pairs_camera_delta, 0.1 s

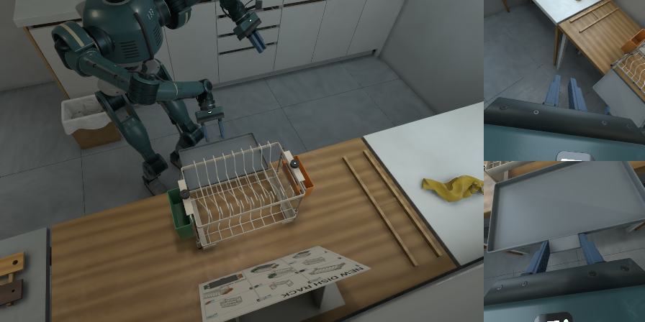R -112 -98 1234, 22 96 20, -95 26 -20, 55. L 78 -443 1154, 59 71 39, -51 70 -50, 16. Base. Camera 1000, 3 -57 -82

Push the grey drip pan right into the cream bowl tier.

R: position x=+1 y=+5 z=-3 rotation rx=-0.4 ry=+0.1 rz=-0.1 grip=-10 | L: position x=+0 y=+0 z=+0 | base forward=+0 left=+0 turn_left=+0.0
